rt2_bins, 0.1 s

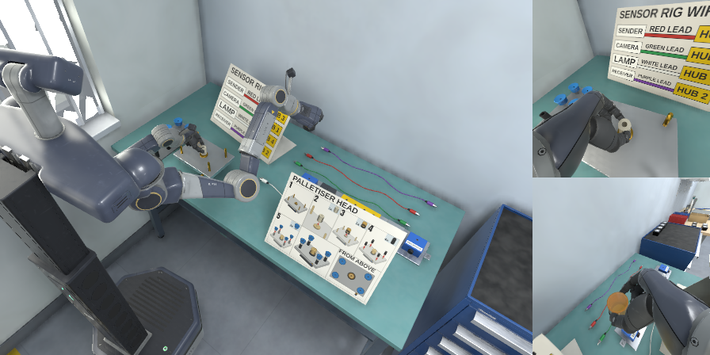R 690 -444 344, 57 11 -81, 18 -98 0, 23, tips 15 20 124, 15 72 125, 6 45 63, -10 43 56, -22 42 51. L 548 -32 105, 26 -44 -86, -86 -52 1, 9, tips 15 -29 124, 15 -62 125, 6 -45 63, -10 -43 56, -22 -42 51. Base. Camera -296 -754 1176, 59 29 -76, 48 -88 4

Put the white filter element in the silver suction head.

0 128 128 128 128 128 128 234 128 128 128 128 128 128 128 128 128 128 128 128 128 128 128 128 128 127 128 128 128 255 128 131 130 128 124 130 128 128 128 128 128 128 128 128 128 128 128 128
